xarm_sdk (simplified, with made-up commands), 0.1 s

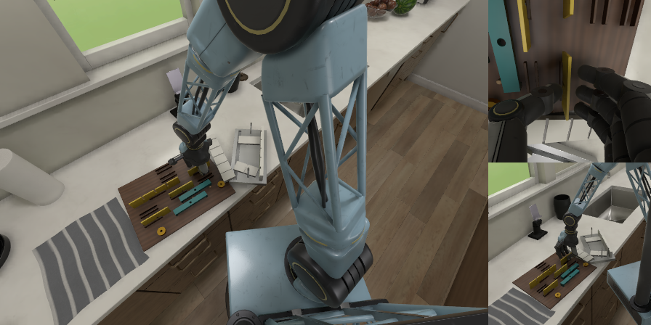R 488 338 975, 18 13 -98, 85 47 22, 17, tips 0 -22 176, 30 19 178, 0 19 178, -30 18 178. Camera 11 196 1677, 55 -6 -83, -11 -99 0
arm.set_servo_cartesian([488.0, 337.6, 974.7, 167.4, -1.3, 119.3])
arm.set_gripper_position(96)
arm.move_thumb(0.0, -21.7, 176.0)
arm.move_index(30.3, 18.9, 177.8)
arm.move_middle(0.0, 18.8, 177.7)
arm.move_ring(-30.3, 18.4, 178.1)

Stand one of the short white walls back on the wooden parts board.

arm.set_servo_cartesian([488.2, 337.5, 1008.9, 167.4, -1.4, 119.3])
arm.move_thumb(0.0, -22.1, 175.6)
arm.move_index(30.3, 19.3, 177.9)
arm.move_middle(0.0, 19.0, 177.6)
arm.move_ring(-30.3, 18.6, 178.2)
